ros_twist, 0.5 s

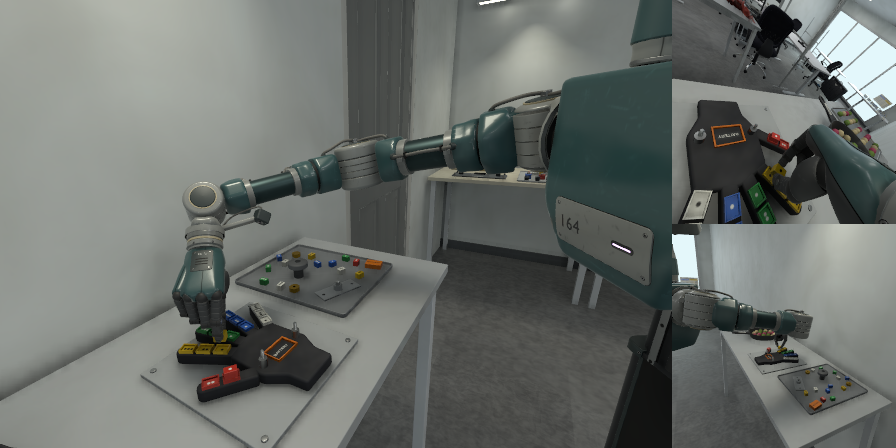R 597 -110 71, -2 7 -100, -19 98 7, 3, tips 15 34 124, 16 60 125, 6 45 63, -10 43 56, -22 42 51. Base. Camera 385 355 407, 2 -95 -31, -100 -1 -3

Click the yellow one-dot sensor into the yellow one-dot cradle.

twist: {linear: {x: 0.001, y: 0.001, z: -0.004}, angular: {x: 0.00, y: -0.01, z: -0.03}}
gripper: {position: 0.000}
thumb: {thumb_x: 0.000, thumb_y: -0.004, thumb_z: 0.000}
index: {index_x: 0.000, index_y: 0.004, index_z: 0.000}
middle: {middle_x: 0.000, middle_y: -0.002, middle_z: 0.005}
ring: {ring_x: 0.001, ring_y: -0.003, ring_z: 0.005}
little: {little_x: 0.002, little_y: -0.002, little_z: 0.007}
cmd_vel: {linear: {x: 0.000, y: 0.000}, angular: {z: 0.000}}
